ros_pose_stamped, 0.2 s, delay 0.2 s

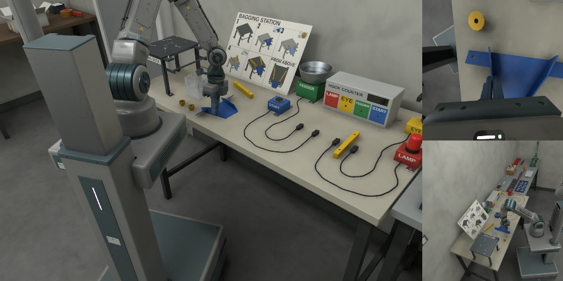R 362 -164 20, -15 5 -99, 94 -29 -16, 2. Base. Camera -704 -568 684, 76 31 -58, 33 -94 -7
pose: {position: {x: 0.3621, y: -0.1635, z: 0.0201}, orientation: {x: -0.803, y: -0.591, z: 0.046, w: 0.063}}
gripper: {position: 0.0021}
base: {forward: 0.0000, left: 0.0000, turn_left: 0.000}

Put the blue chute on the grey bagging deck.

pose: {position: {x: 0.3619, y: -0.1633, z: 0.0578}, orientation: {x: -0.803, y: -0.591, z: 0.045, w: 0.063}}
gripper: {position: 0.0000}
